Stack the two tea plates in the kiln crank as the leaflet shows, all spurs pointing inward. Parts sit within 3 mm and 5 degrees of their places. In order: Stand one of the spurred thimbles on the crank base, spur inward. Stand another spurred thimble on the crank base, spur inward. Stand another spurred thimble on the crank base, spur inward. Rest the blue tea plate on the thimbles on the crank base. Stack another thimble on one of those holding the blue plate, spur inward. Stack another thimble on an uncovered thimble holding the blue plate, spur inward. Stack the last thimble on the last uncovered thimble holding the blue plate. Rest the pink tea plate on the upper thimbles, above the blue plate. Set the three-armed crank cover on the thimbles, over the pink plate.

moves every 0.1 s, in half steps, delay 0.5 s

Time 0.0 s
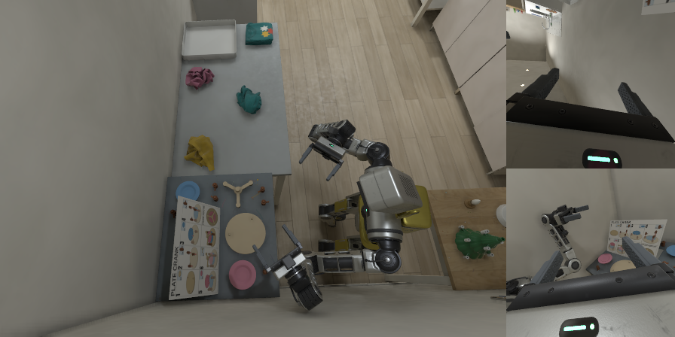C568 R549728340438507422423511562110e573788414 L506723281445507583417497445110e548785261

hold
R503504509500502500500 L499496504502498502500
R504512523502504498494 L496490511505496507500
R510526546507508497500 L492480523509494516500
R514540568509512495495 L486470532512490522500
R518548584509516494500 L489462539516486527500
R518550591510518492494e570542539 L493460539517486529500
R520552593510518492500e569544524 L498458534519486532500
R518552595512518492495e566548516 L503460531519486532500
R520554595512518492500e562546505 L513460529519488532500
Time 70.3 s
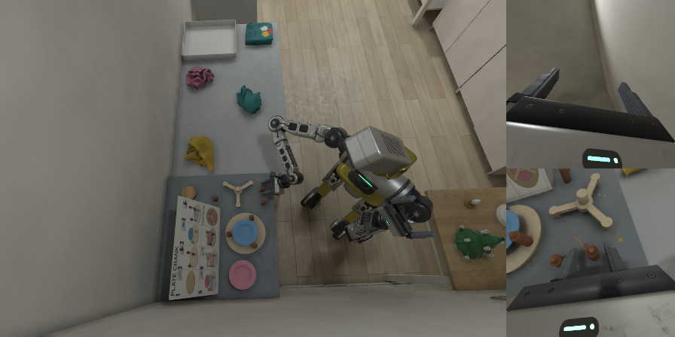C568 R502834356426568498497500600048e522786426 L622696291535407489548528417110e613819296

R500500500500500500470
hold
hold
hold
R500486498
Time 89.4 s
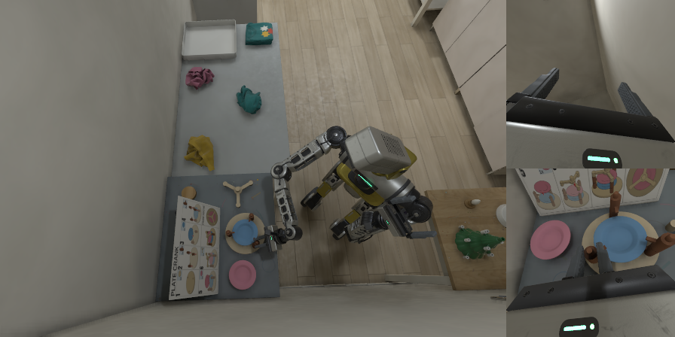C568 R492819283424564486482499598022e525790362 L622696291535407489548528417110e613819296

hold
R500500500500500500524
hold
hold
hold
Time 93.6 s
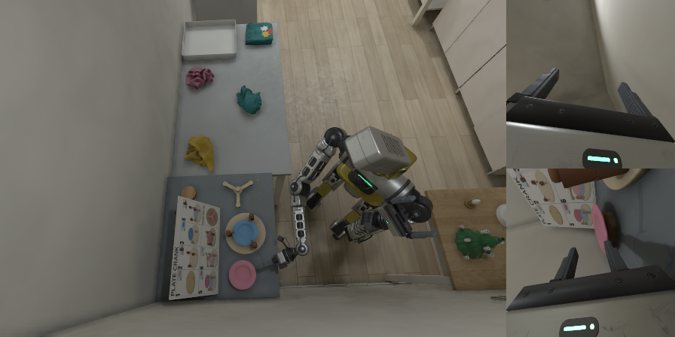C568 R498825257409517464516598506049e548808349 L622696291535407489548528417110e613819296

R466522485
R466514485
R470506488
R481500494
hold
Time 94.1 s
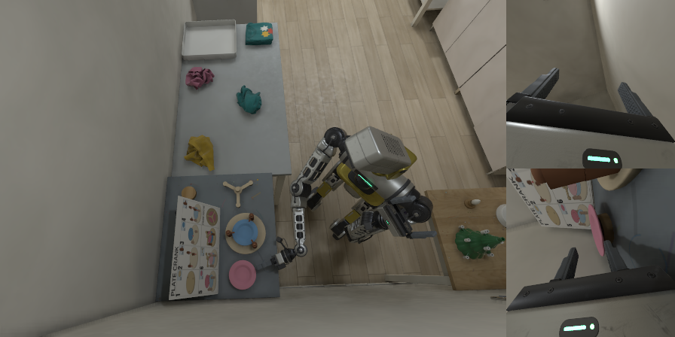C568 R496829256409517463516598507049e549807347 L622696291535407489548528417110e613819296

hold
R500502500500500498460
R500502500500500500460
R500500500500500500466
hold
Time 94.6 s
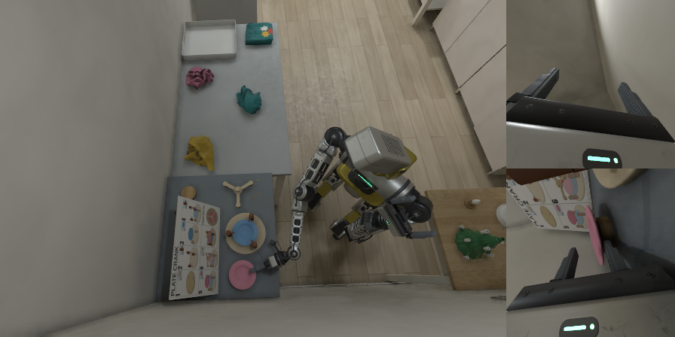C568 R489831253409517463516598507049e552802341 L622696291535407489548528417110e613819296

hold
hold
hold
hold
hold
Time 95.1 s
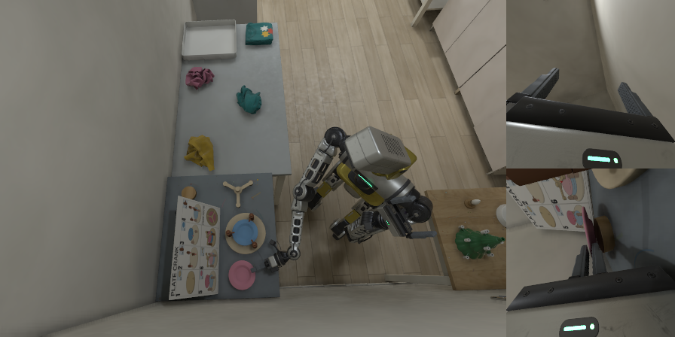C568 R489832253409518463516598507008e552802341 L622696291535407489548528417110e613819296

hold
R500484500
R501466504
R500444518498502502500
R501428535497506504500e455506542
R502420551499510506500
R505422564498512508500
R506444583498514508500
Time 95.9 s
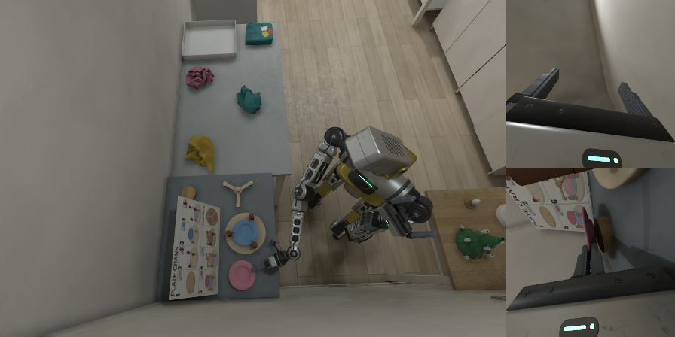C568 R489831253409518463517598507004e551802342 L622696291535407489548528417110e613819296

R507468597498516510500
R507490604496518509500
R507502604496518509500
R507518597498518510500
R505528585498516508500
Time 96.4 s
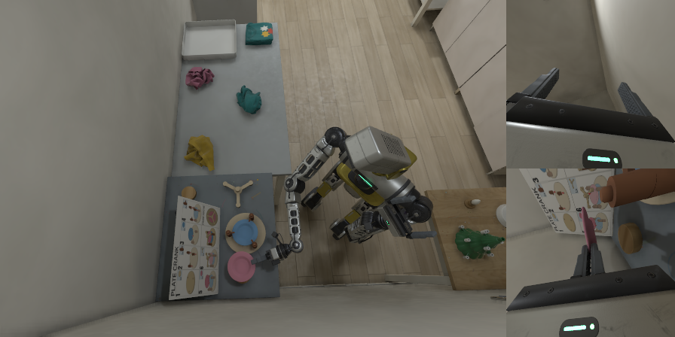C568 R489813263406515468514599505004e540804353 L622696291535407489548528417110e613819296

R504530562499512506500
R504524540
R502514519500502502500
R499504506500502502500
R500500500
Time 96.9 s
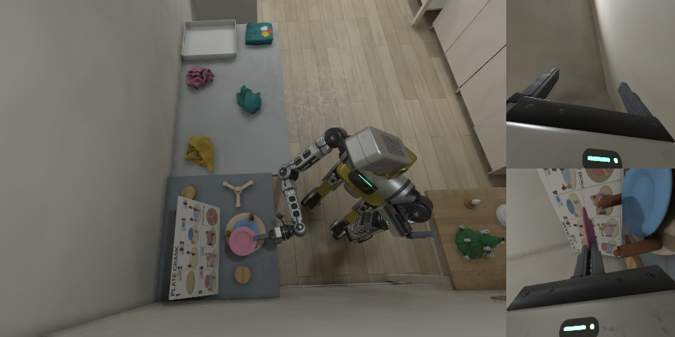C568 R491810290402508482508600502004e535812371 L622696291535407489548528417110e613819296

hold
R500500500
R502510500500500502500e498498500
R504520501
R502528500500502502500
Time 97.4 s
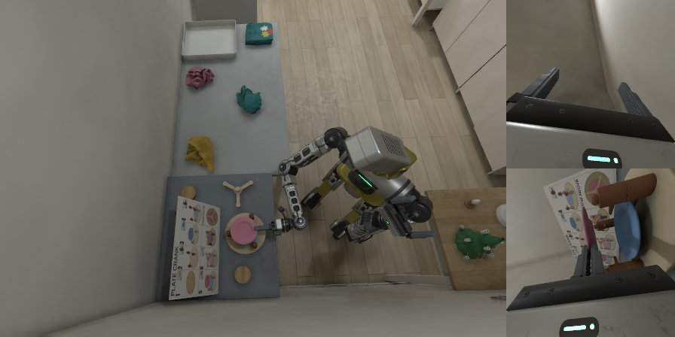C568 R492815300401505488505600501004e536815378 L622696291535407489548528417110e613818296

R502530500
R500528500
R500524500
R500516500
hold
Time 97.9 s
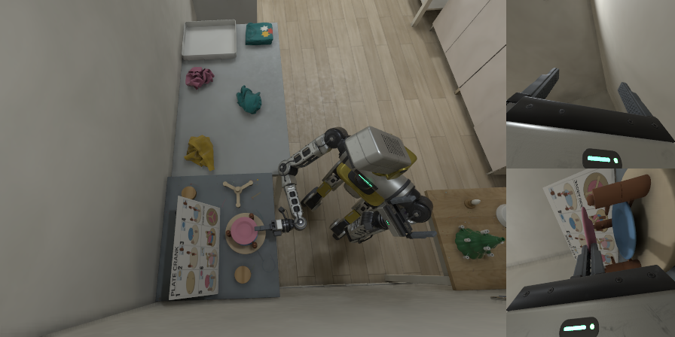C568 R492817300401504488504600500004e536815377 L622696291535407489548528417110e613819296

hold
hold
R500500500500500500522
hold
hold
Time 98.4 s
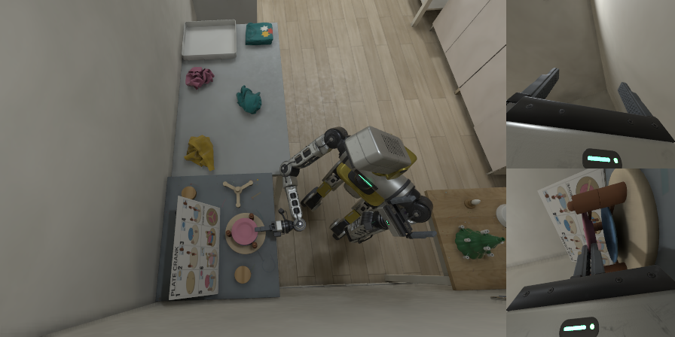C568 R493824300401504489504600500004e538817377 L622696291535407489548528417110e613819296

hold
hold
hold
R518498502
R536496503
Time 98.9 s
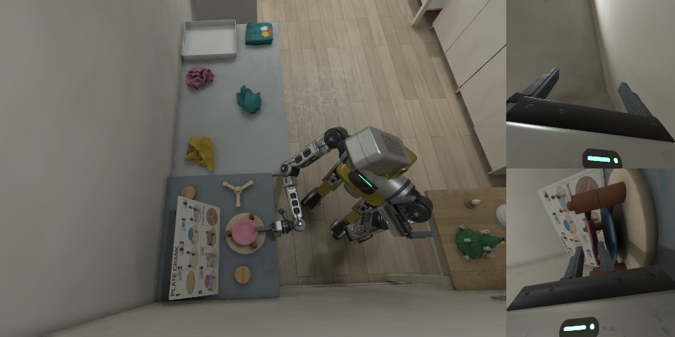C568 R493824300401504489504600500026e538817377 L622696291535407489548528417110e613819296

R546490505
R542480506
R527466508504498499500
R508458510509496496500
R490464520514494491500
R482476529521490486500e466478538
R476480536528486485500
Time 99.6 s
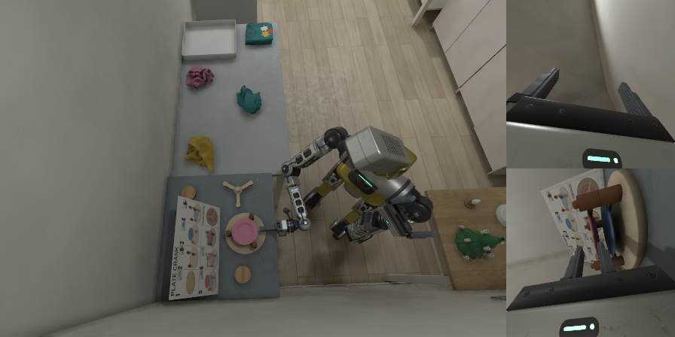C568 R500823300401504489504600500026e540819377 L622696291535407489548528417110e613819296

R474480540530486484503
R473486541532486484500
R473490541532484484503
R473496541533484486500
R473500543533486486504
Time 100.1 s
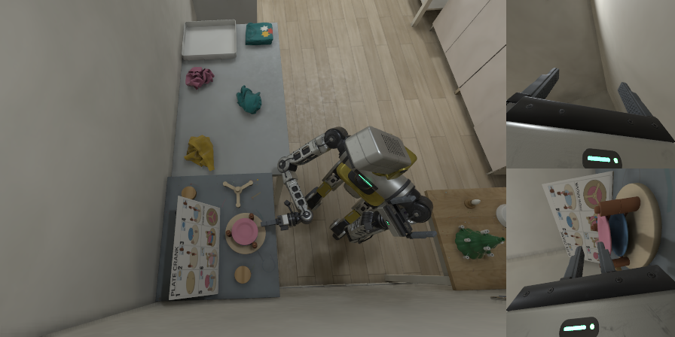C568 R500814306402514483512598514026e535816382 L622696291535407489548528417110e613819296

R473504543533486486500
R473506543533486488503
R473504543535486489500
R473504543535486489504
R474502546535484491500
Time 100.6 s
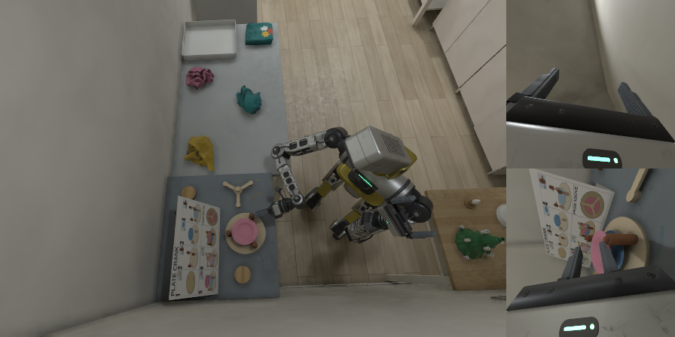C568 R493812317409534477521587545036e527808397 L622696291535407489548528417110e613819296

R474504546534484493504
R472502545536486493500
R472504545536486495500
R472508545536486495500
R472514545535486497504
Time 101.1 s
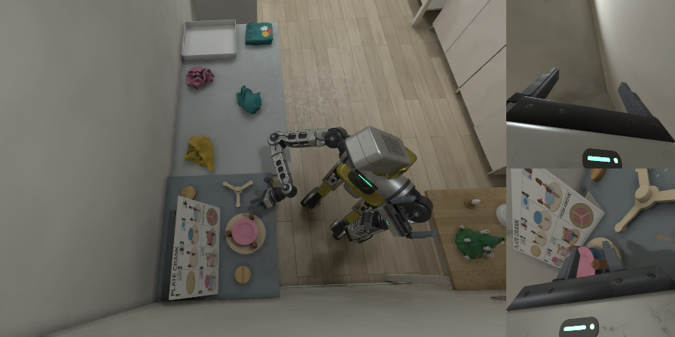C568 R485813329416550479521565573043e522798410 L622696291535407489548528417110e613819296

R472526545535484497500
R474538548537484497500
R474544546535486499500
R475546542533488501500
R479538532524490501500
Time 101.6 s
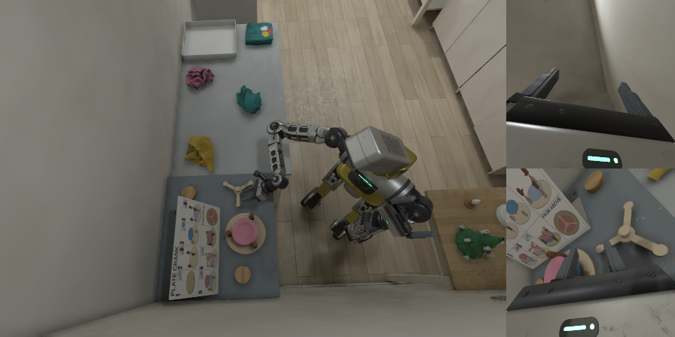C568 R478814341422561486512536592051e521789420 L622696291535407489548528417110e613819296

R487526522516492501500
R494512511508496502500
hold
hold
hold
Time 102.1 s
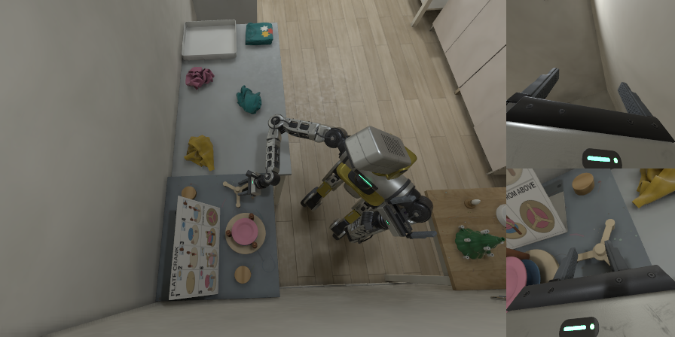C568 R471825353424564496499505600051e522785426 L622696291535407489548528417110e613819296

hold
hold
R500500498
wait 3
R494516501
R489532502500500498500
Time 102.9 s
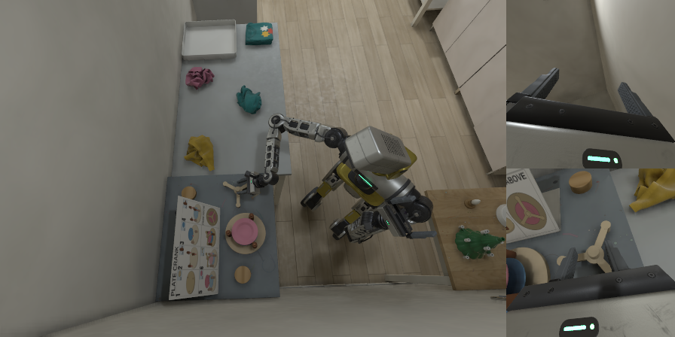C568 R470827355423564497496500600051e523785428 L622696291535407489548528417110e613819296

R487540502
R487534502
R492522500
hold
hold
R502500500500500500460
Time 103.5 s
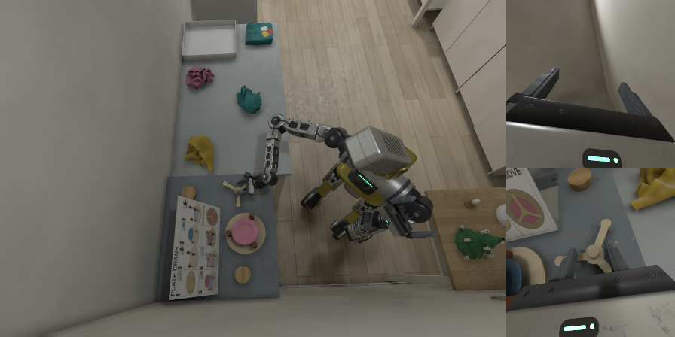C568 R469831355424565497496500600051e523786427 L622696291535407489548528417110e613819296

R500500500500500500460
R500500500500500500463
hold
hold
hold
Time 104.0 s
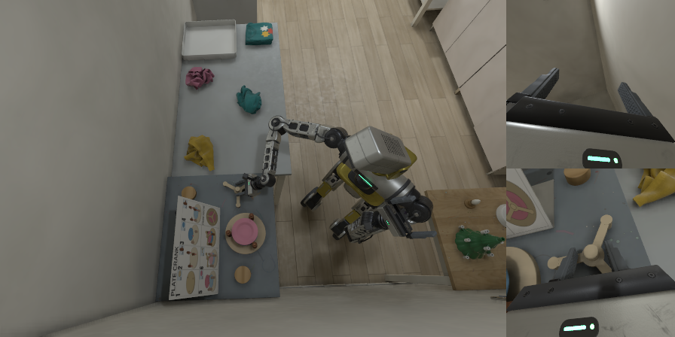C568 R467835355424565497496500600051e523788426 L622696291535407489548528417110e613818296

R500482498
R501460496500498500500
R503432484500494500500
R508412471500490500500
R512402460500486500500
R516404450500480500500
R522422433500474500500
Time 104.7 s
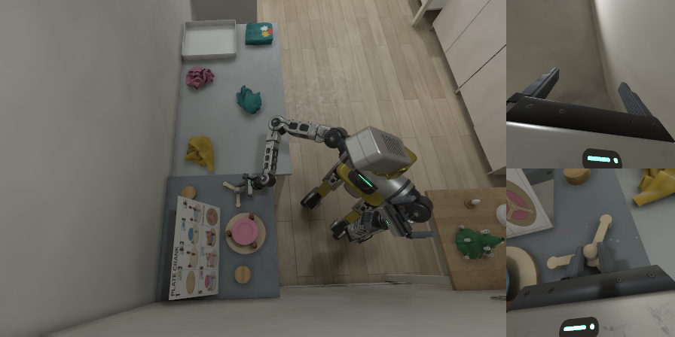C568 R467834355424565497496500600025e523787426 L622696291535407489548528417110e613819296

R526446413500468500500
R530474402500462500500e483500452
R533492400500460500500
R534506405500462502500
R533516411500466500500
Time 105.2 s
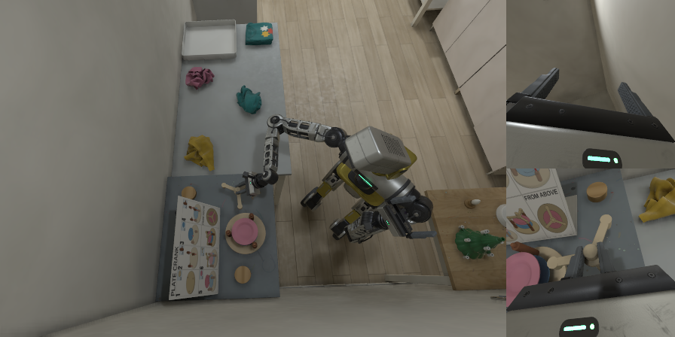C568 R470812347425565489485500599025e520782424 L622696291535407489548528417110e613818296

R524518431498474500500
R515514454498482500500
R508508479
R503502495500498500500
hold
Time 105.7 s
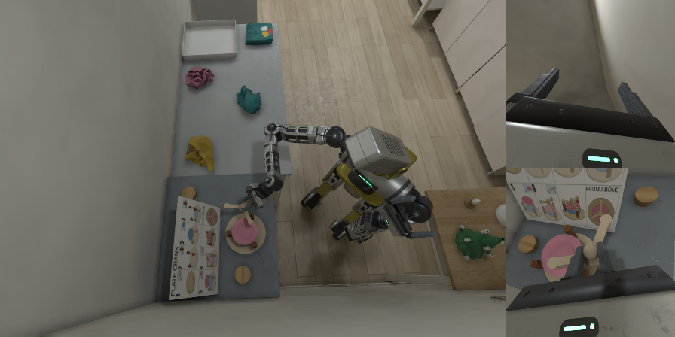C568 R478805322433565465453499588025e516783412 L622696291535407489548528417110e613819296

hold
hold
hold
R500498502
hold
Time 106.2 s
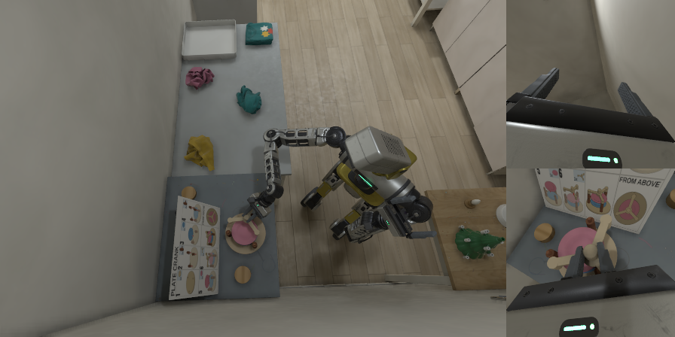C568 R482809311439565455441500581025e516785406 L622696291535407489548528417110e613818296

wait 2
R495500483
R491502463500498500500
R491502445
R490504441500498502500
R493508456
R495516476
R498522491
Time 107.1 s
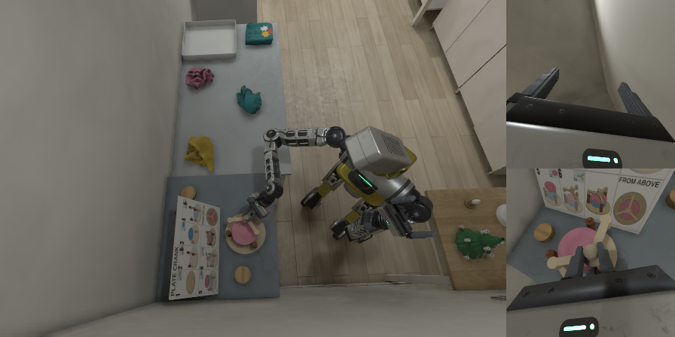C568 R481809310439565456441500581025e516786405 L622696291535407489548528417110e613819296

R500524498
R502514500
hold
R500502500
hold
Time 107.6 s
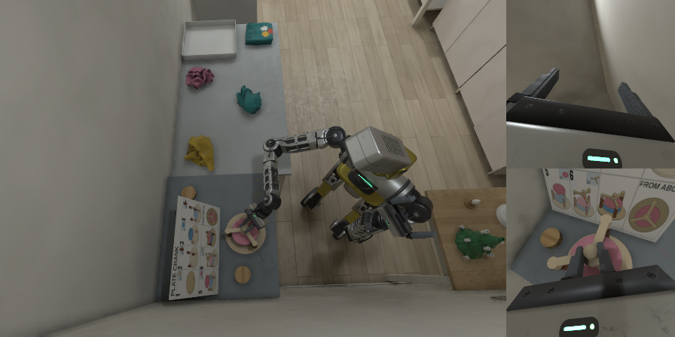C568 R479811298439565455440499580025e516787394 L622696291535407489548528417110e613819296

R500502500500500500526
hold
hold
hold
hold
hold
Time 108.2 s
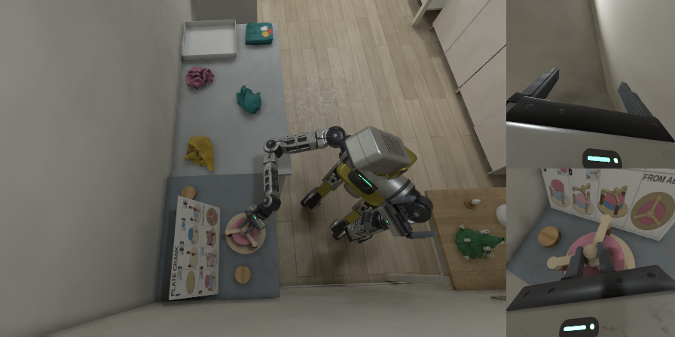C568 R479814297439565454440500580025e516789394 L622696291535407489548528417110e613819296

R504484503
R507466507
R509450516
R510444531
R507444557
R504450578
R502456588
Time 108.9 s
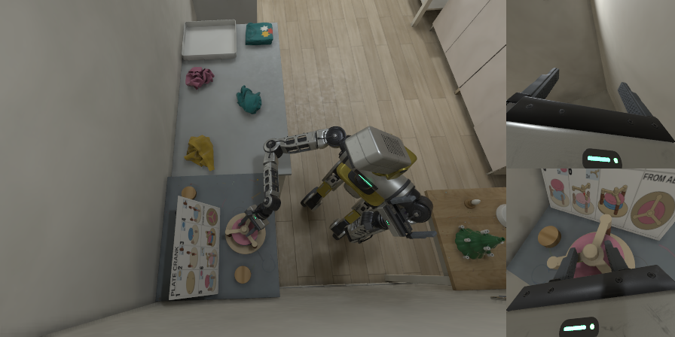C568 R479813298439565455440500580051e516788394 L622696291535407489548528417110e613819296

R502460582
R501468564
R500478541
R500490520
hold
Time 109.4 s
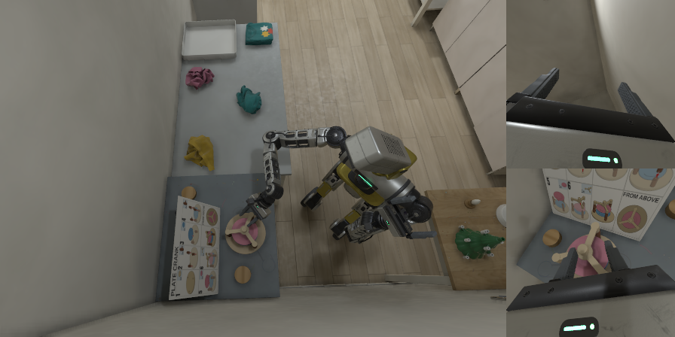C568 R481799309439564454440500580051e514782404 L622696291535407489548528417110e613819296

R500500500
hold
R500502498
R508508489
R519516477
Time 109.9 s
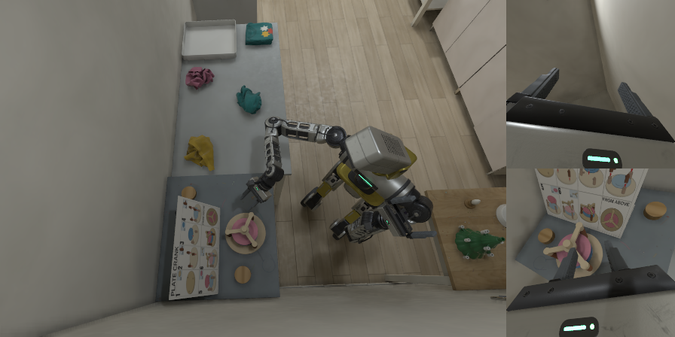C568 R481792324439565454440500580051e516777418 L622696291535407489548528417110e613819296

R533528460
R546540446
R554546437
R556548434
R559550432
R559550430
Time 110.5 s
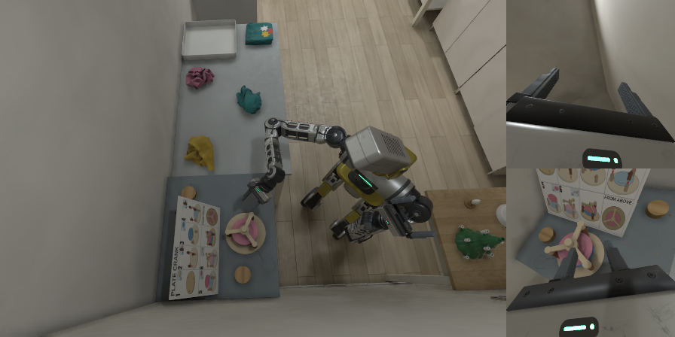C568 R483793322439565454440500580051e516778416 L622696291535407489548528417110e613819296

R556546434
R551542441
R537532457
R524522470
R513510484
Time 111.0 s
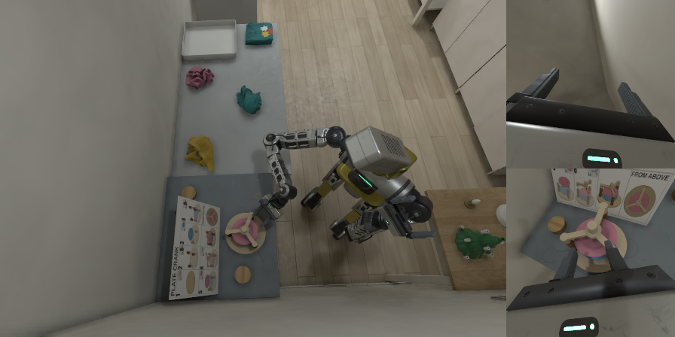C568 R497805305439565455440500580051e515787399 L622696291535407489548528417110e613819296

hold
hold
hold
R503488513
R507476526
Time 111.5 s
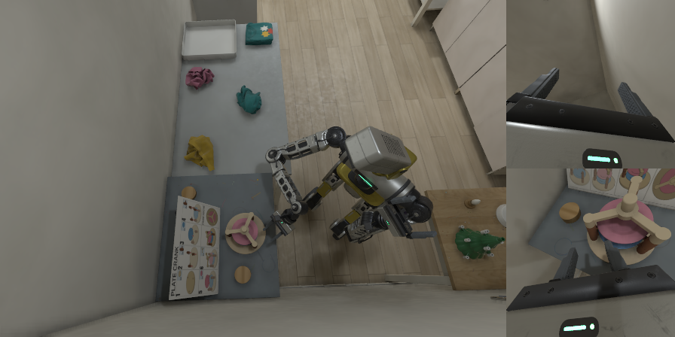C568 R509815292439565455440500580051e519793383 L622696291535407489548528417110e613819296

R513456546
R519442559
R521436566
R520438563500500500500
R516450552
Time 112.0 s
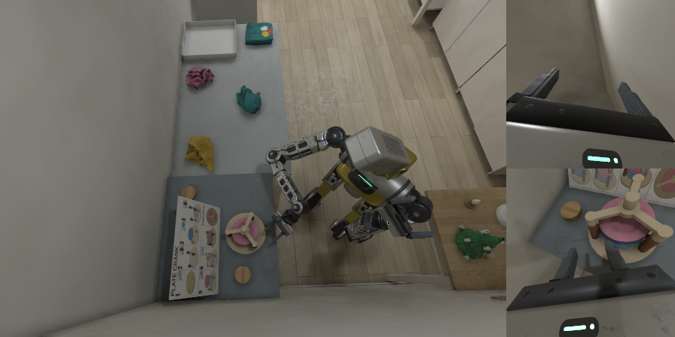C568 R510814293439565454440500580051e519793383 L622696291535407489548528417110e613819296

R511466535
R505484517
hold
R500500500
hold
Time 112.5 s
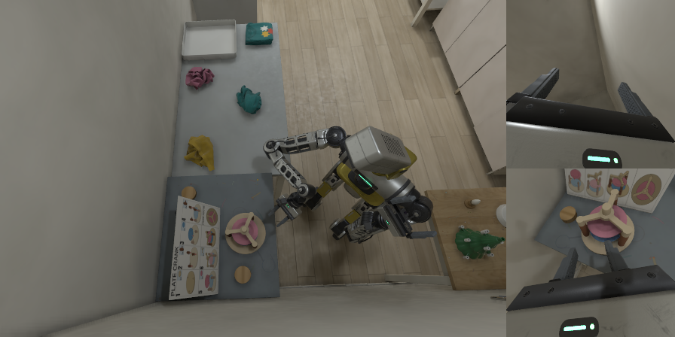C568 R515799308439564454440500580051e516788392 L622696291535407489548528417110e613819296

hold
hold
hold
hold
hold
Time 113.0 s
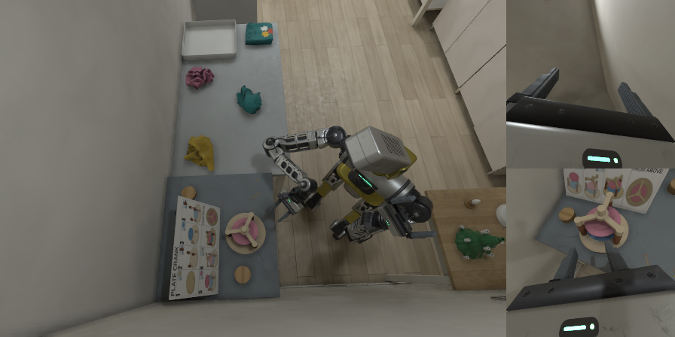C568 R516796312439564454440500580051e515785395 L622696291535407489548528417110e613819296

hold
hold
hold
hold
hold
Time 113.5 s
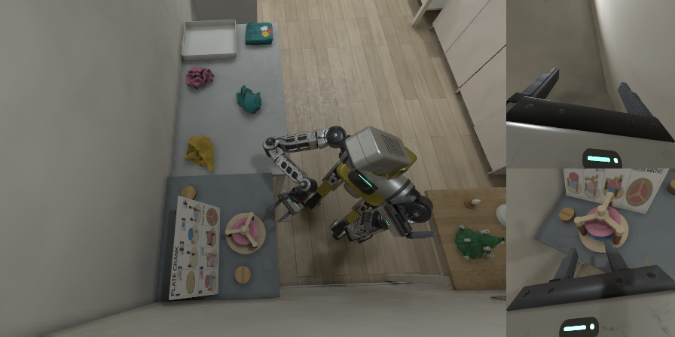C568 R516796312439565454440500580051e515785395 L622696291535407489548528417110e613819296

hold
hold
hold
hold
hold
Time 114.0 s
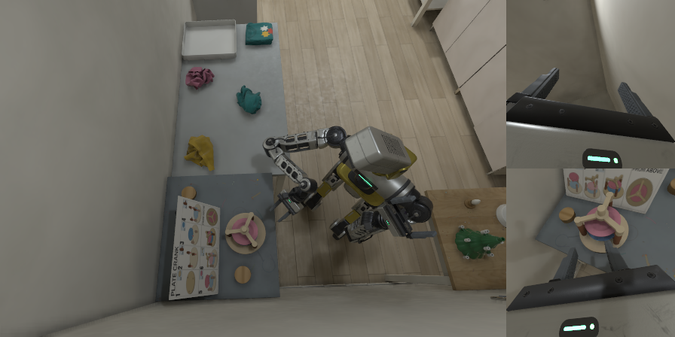C568 R516796312439565454440500580051e515785395 L622696291535407489548528417110e613819296

done
